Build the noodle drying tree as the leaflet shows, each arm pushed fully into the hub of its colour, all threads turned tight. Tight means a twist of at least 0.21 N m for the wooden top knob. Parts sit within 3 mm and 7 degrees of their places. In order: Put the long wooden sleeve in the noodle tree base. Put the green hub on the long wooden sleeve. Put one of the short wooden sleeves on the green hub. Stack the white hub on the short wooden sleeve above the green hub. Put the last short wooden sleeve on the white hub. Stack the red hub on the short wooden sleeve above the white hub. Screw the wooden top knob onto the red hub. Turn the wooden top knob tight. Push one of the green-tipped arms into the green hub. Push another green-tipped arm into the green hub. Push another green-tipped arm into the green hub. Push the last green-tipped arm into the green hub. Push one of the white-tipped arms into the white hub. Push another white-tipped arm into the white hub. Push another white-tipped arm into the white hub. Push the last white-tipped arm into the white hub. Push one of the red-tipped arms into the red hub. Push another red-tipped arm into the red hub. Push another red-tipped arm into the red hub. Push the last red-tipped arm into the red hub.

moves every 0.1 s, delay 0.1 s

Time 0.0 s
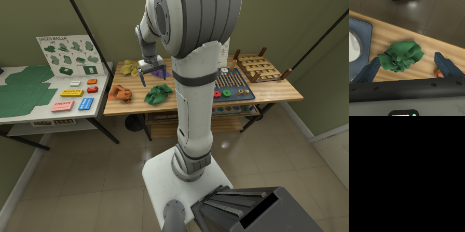C558 R470612379500600501412500453110e504516301

hold
B500500498
B500500494
B500500486
B500500475
R501500500 B500500465
B500500456
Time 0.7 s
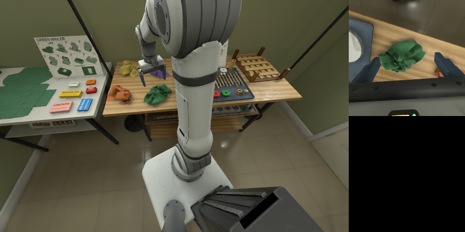C558 R470611379500600501412500453110e504516301

B500499447
B500499438
R501500501 B500499430
B500498421
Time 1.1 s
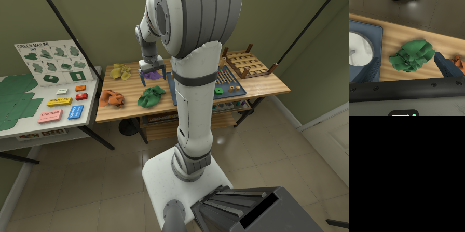C558 R470611379500600501412500453110e504516301

B500498413
B500497405
B500496399
R501500501 B500495393
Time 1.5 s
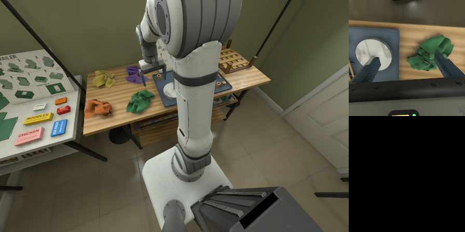C558 R470611379500600501412500453110e504516301

R501500501500501500500 B500495387
B500493383
B501491380
R501501502 B499491379
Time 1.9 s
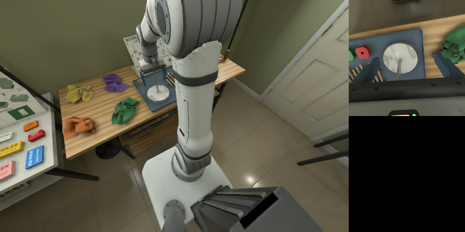C557 R471611380500600501411500454110e504516302

B498491374
B501486379
B500486380
B498488377
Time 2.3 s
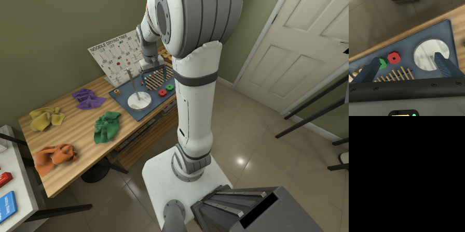C558 R471611380500600501411500454110e504516301

B501483381
B503480386
B501484388
B503481389
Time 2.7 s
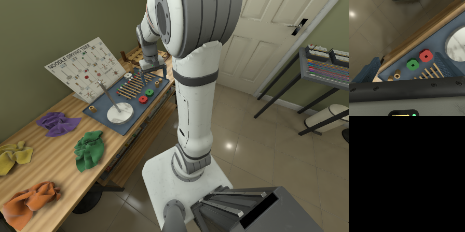C558 R470612379500600500411500454110e503516299

B506476405
B503481419
B502481419
B503476430
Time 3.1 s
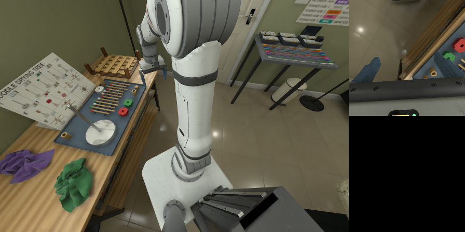C558 R471612379500600500411500454110e504516301

B500477432
R498499497 B499477428
B500473437
R501502504 B499473445
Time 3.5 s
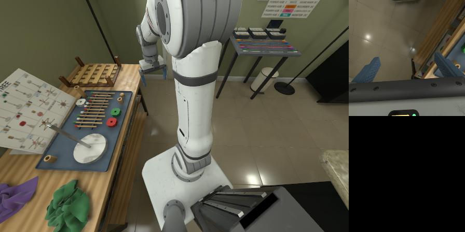C557 R471611380500600501411500454110e505515303

R499500498500499500500 B498474448
B499472456
B498471465
B497471471
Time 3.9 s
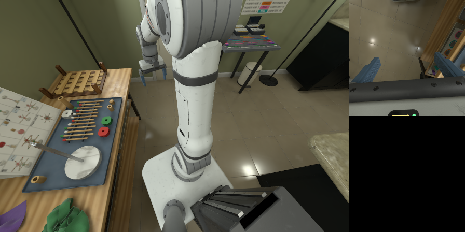C558 R471611379500600501412500453110e504515301

R499499498 B497470479
B498470487
R499500501 B503470492
B511470497
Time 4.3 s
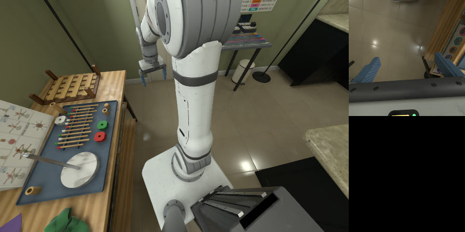C558 R470612379500600501412500453110e504516301

B522470507
R499501501 B530471516
B537472518
B542473519
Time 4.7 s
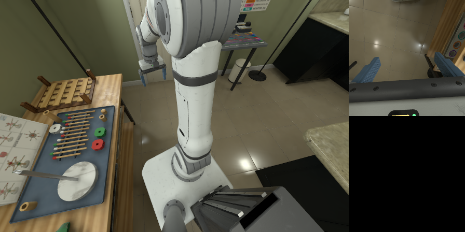C557 R470611379500600501412500453110e504516302

B545474519
B545474519
B543475519
R500500499 B539475519
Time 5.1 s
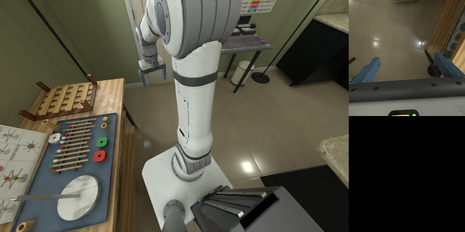C558 R470611379500600501412500453110e504515301

B533476520
B525476520
B516476520
hold
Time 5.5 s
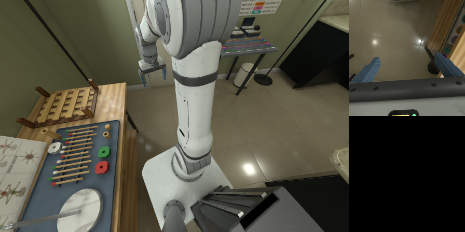C558 R470612379500600500412500453110e504516301

B500476525
B497477529
B497478536
B496478549
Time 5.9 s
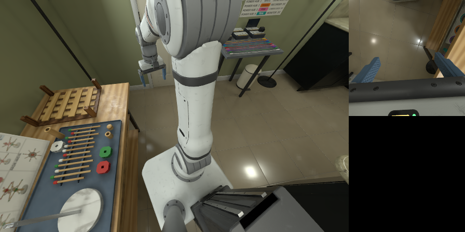C557 R470611379500600501412500453110e504516301

R499500499 B496478560
B496479571
R499500500 B497480581
B497481593
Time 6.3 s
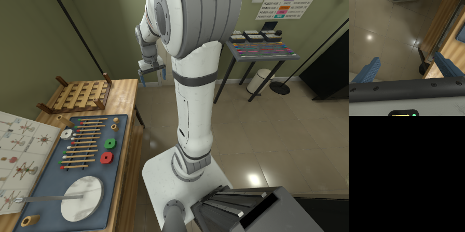C558 R470612379500600501412500453110e504516301

R500499500 B497482603
R499500499 B498483611
B499484615
R500500500500499500500 B499486616
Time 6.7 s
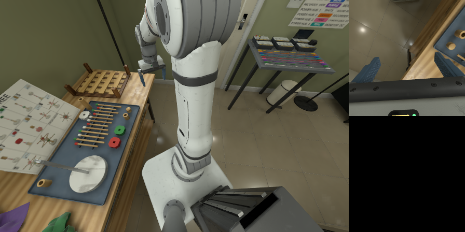C558 R470611379500600501412500453110e504516301

B501488619
R498500500 B501488621
B501489617
B502492610
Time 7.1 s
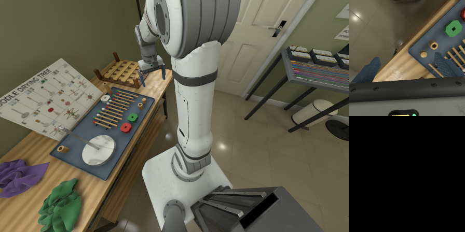C558 R470612379500600500412500452110e504516301

B503493603
B502491592
B503494576
R499501501 B503496563
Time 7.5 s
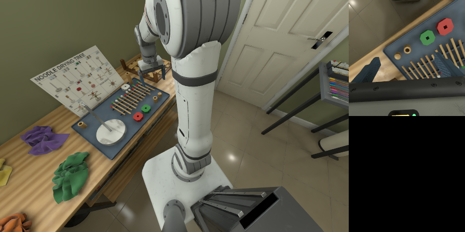C557 R469611379500600501412500452110e503516301

R499501501 B502495549
R505499500500501500500 B503496533
hold
hold
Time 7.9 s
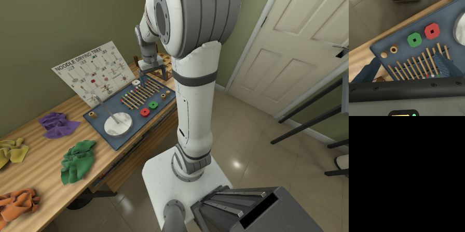C557 R469611379500600501412500452110e503516301

R502499500
hold
hold
hold
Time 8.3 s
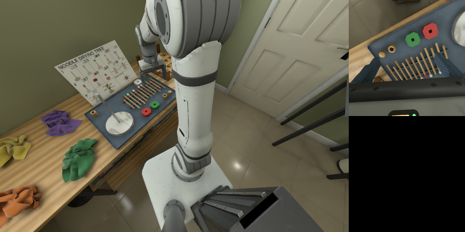C558 R470611379500600500412500453110e504516301

hold
R494502511499496499460 B500500500
R486505525497490498460
R477509540492479494460
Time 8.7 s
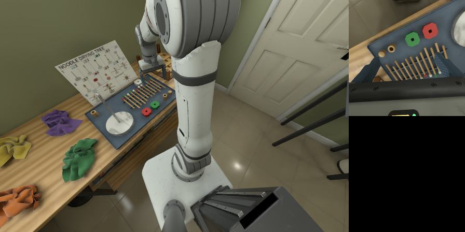C557 R469611381500600500413501451110e503516303

R473509550489468491500
R472509556489460487460
R473508558490457485460
R474508559493456483462
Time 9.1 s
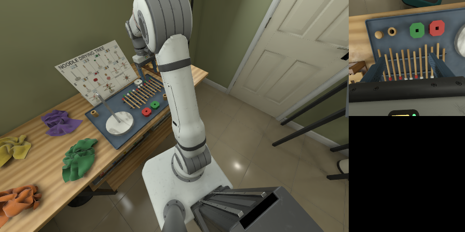C558 R460615399515598490439501421083e490528326

R475509561495456483500
R475512563498455482500
R473515563501455482500
R471519562504457483500
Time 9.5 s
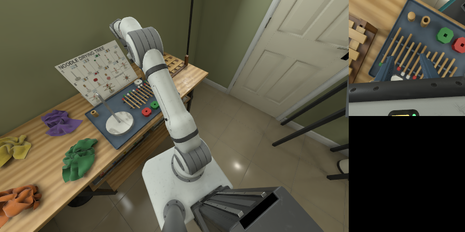C558 R449618424542591499497501400047e472552346

R471519560506459485500
R474519551507464488500
R478517541507471491500
R485516526505480494500
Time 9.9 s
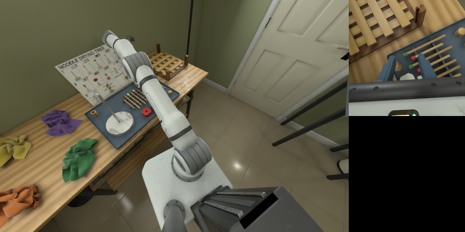C558 R438626447552579531551500414045e461573353

R492514514504489497500
R497509506502495499500
hold
hold
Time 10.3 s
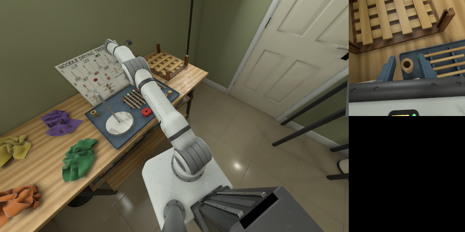C558 R434632455550574545566501425045e459577354

hold
hold
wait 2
R501499499
hold
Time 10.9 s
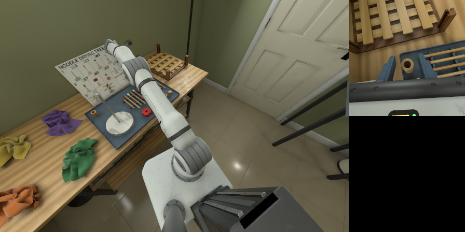C558 R434632455550574545567501425045e459577354

hold
hold
R500509502
R500519503
R500526503
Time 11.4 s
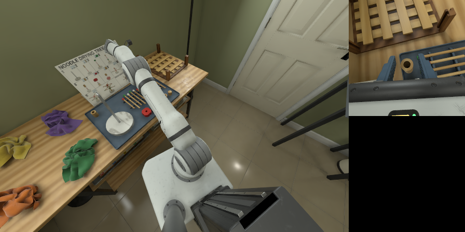C558 R434633455549574545567501425045e459577354

R500526502
R500524500
R501522500
R500513500
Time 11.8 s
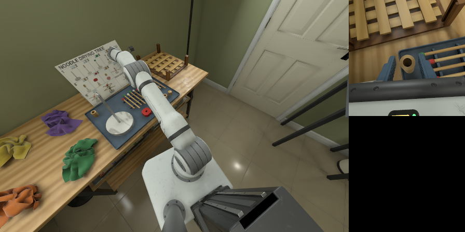C558 R434643456550574545566501425045e458582356

hold
hold
hold
R501500500500501500460
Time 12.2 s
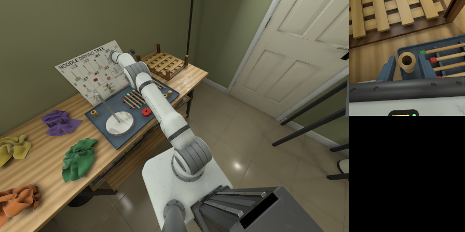C558 R434647456550574545567501425045e458583356

R501500500500501500460
R500500500500500500460
R500499500500500500461
R500499499
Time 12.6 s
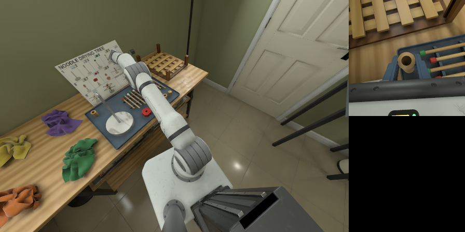C558 R434647456550574545566501425029e458584356

hold
R500498499
R500489498
R499479494500499500500
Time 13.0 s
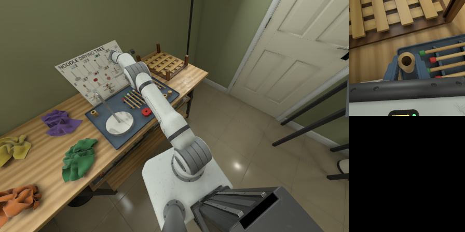C558 R434646456550574544566501425029e458583356

R497469480
R495463466
R494456454501499499500
R493453448
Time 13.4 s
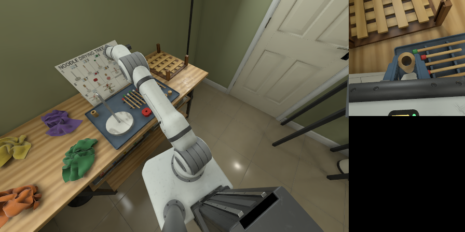C558 R432634447549574546567501426029e459570351

R492452445
R492451446
R492450448
R492449448500501499500
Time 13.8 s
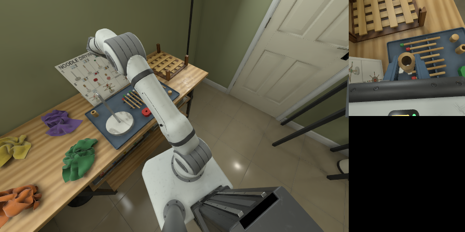C558 R429614425549573547568501426029e461549335

R490448448
R489449449
R489451447499502500500
R488455445
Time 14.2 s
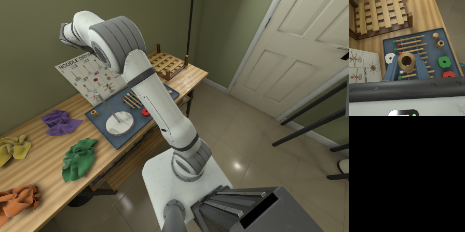C558 R425594404550573547567501426029e465535320

R486460440499502500500
R485465437
R485471434
R485476433
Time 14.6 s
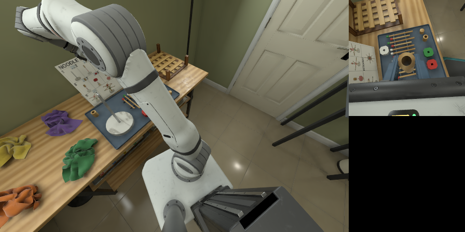C558 R420578380551573545566501425029e469528307

R485481434499500501500
R486485437
R488489446
R490495457498500500500
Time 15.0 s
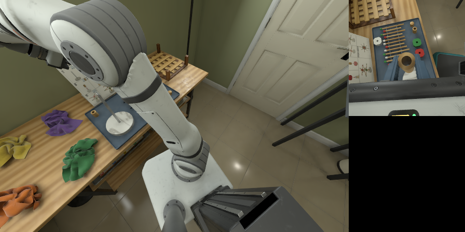C558 R414571354550574545566501425029e471524296

R493502473
R497508487
R499507495
hold
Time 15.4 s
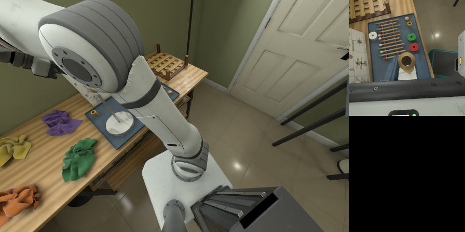C558 R412572344550575544566500425029e471523292

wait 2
R500500501
hold
R500500501
R499500501
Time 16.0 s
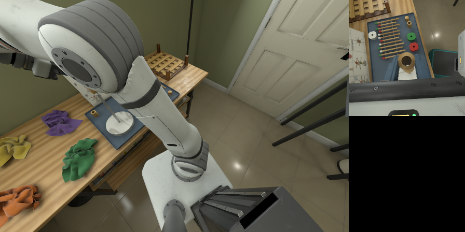C558 R412572344550575544566500425029e471523291

hold
hold
hold
R501500500
R501503500
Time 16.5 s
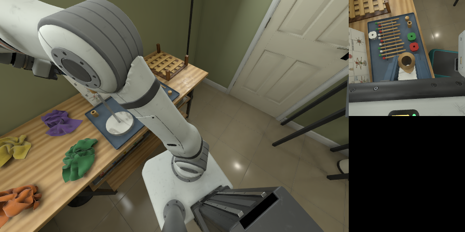C558 R411572344550575544566500425029e471523292

R501505500500500501500
R501505500
R501505500
R500506500
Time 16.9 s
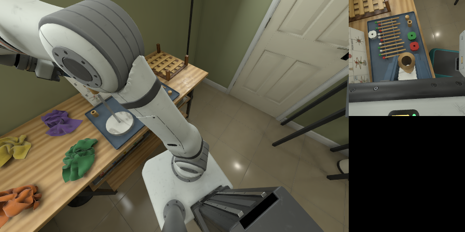C558 R412574344549575544566501425029e471523292

R500506500
R500505500
R500505500
R500506500
